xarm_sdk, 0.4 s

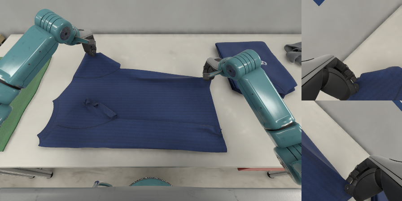R 570 -244 854, 7 0 -100, 100 -1 7, 2, tips 16 41 122, 20 57 124, 4 58 124. L 651 252 919, 7 0 -100, -100 0 -7, 1, tips 16 -41 122, 20 -57 124, 4 -57 124. Base. Head 0 57. Camera 145 0 1331, 54 0 -84, 0 -100 0
right.set_servo_cartesian([569.7, -243.7, 854.3, 175.8, -0.1, 89.6])
right.set_gripper_position(18)
right.move_thumb(16.1, 40.6, 121.9)
right.move_index(20.4, 57.3, 123.8)
right.move_middle(4.0, 58.1, 123.9)
left.set_servo_cartesian([650.9, 252.0, 918.5, -175.8, 0.1, -90.2])
left.set_gripper_position(5)
left.move_thumb(15.6, -41.5, 121.8)
left.move_index(20.3, -57.0, 123.7)
left.move_middle(4.1, -57.2, 123.8)
base.move(0.0, 0.0, 0.0)
head.move(0.1, 57.3)

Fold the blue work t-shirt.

right.set_servo_cartesian([561.7, -243.9, 858.0, 174.6, -0.1, 89.6])
right.set_gripper_position(5)
right.move_thumb(16.3, 43.3, 121.0)
right.move_index(20.3, 54.6, 122.9)
right.move_middle(4.0, 57.5, 123.7)
left.set_servo_cartesian([627.7, 252.0, 937.3, -175.4, 0.1, -90.2])
left.set_gripper_position(0)
left.move_thumb(16.0, -43.8, 121.0)
left.move_index(20.2, -54.9, 123.0)
left.move_middle(4.1, -57.0, 123.8)
